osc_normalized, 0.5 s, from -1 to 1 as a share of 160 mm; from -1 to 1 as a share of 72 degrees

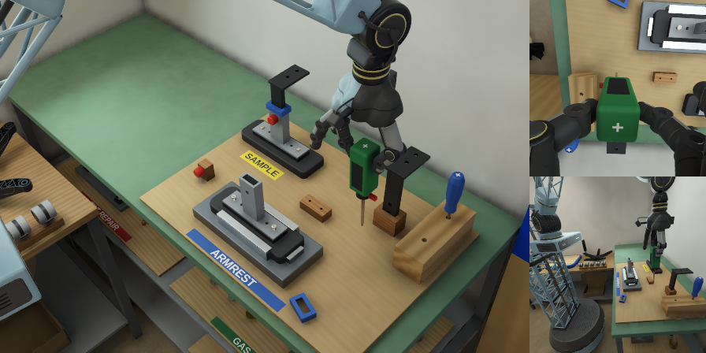R 765 -205 1129, 0 0 -100, -15 99 0, 35, tips 0 -31 175, 30 94 176, 0 28 178, -30 94 176. Camera 185 -782 1872, 38 61 -70, 81 -58 -6

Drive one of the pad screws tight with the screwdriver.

[-0.592, 0.555, 0.026, 0.003, 0.005, 0.006, 0.73, 0.000, 0.000, 0.000, 0.000, 0.000, 0.000, 0.000, 0.000, 0.000, 0.000, 0.000, 0.000]
